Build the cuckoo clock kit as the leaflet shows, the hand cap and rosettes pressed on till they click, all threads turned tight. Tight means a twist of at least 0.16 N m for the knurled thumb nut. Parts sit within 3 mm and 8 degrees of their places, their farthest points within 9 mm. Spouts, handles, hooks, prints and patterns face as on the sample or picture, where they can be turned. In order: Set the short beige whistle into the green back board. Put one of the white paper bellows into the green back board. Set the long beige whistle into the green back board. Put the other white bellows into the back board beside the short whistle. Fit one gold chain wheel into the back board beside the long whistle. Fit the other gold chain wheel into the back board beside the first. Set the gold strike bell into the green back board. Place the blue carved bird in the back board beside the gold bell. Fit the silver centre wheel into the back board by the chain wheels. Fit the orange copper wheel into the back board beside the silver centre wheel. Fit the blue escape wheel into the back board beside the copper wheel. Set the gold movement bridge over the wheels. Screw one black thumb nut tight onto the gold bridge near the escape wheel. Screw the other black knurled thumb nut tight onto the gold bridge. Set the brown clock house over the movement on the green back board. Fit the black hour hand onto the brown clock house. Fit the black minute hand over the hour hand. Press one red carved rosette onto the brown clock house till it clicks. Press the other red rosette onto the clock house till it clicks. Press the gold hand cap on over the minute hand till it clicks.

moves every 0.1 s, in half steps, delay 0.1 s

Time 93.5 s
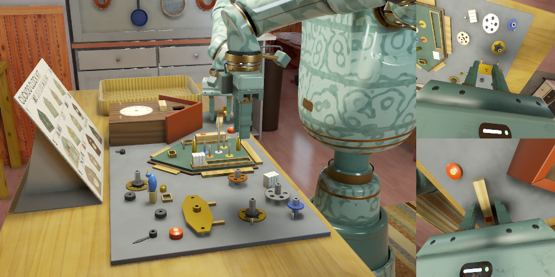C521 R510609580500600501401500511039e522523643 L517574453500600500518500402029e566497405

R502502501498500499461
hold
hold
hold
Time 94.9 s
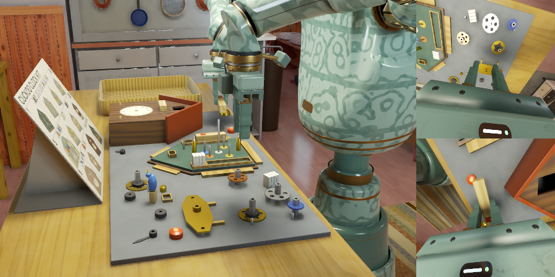C521 R510592569500600500401500486019e514513635 L516574453500600500518500402029e566497405

R502488439498460499500
R501488438500460500500
R502486439500462500500
R502488442500462500500
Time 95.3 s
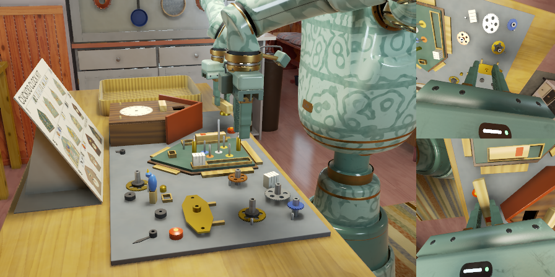C521 R511589556500600500409500458019e506511622 L517574453500600500518500402029e566497405

R502488442497462500500
R501488440497462500500
R501486440500462500500
R504486440500462500500
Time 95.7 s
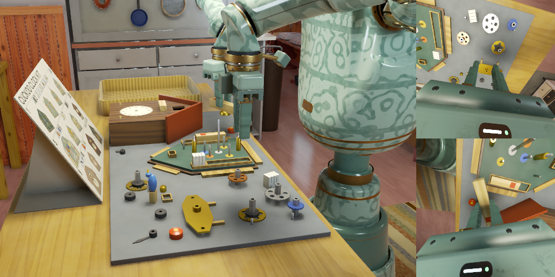C521 R511586543500600500425500434019e502508609 L517574453500600500518500402029e566497405

R504488440500462500500
R502488442500462500500
R501488440499462502500
R502488439497462500500
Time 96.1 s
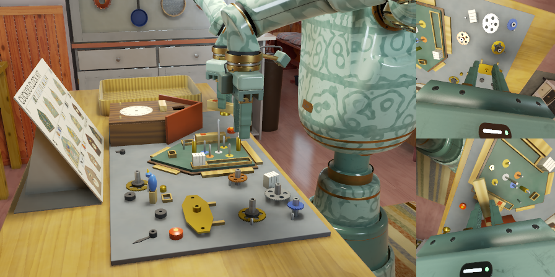C521 R511583530500600500446501416019e500505595 L517574453500600500518500402029e566497405

R502488442500462500500
R502486442500462500500
R502486442500462500500
R501488440500460500500
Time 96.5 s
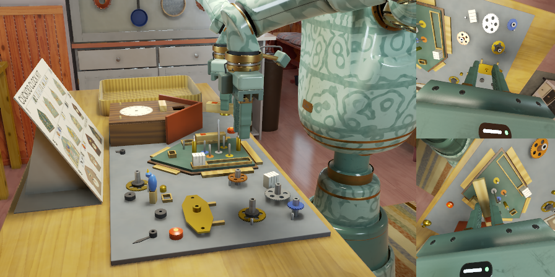C521 R511580517501600500472500404019e501503583 L517574453500600500518500402029e566497405

R501490440499460502500
R504496440499462502500
R502512442498462499500
R501532443498464499500
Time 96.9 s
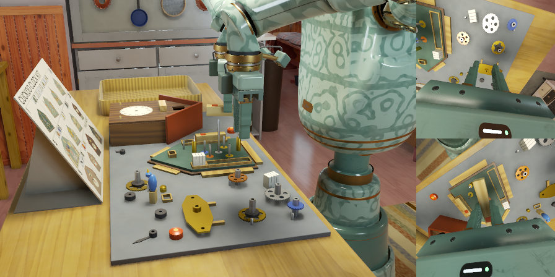C521 R511578506500600500498500400019e503502574 L517574453500600500518500402029e566497405

R501566459500474500500
R502590476499484502500
R503588490
R501570498
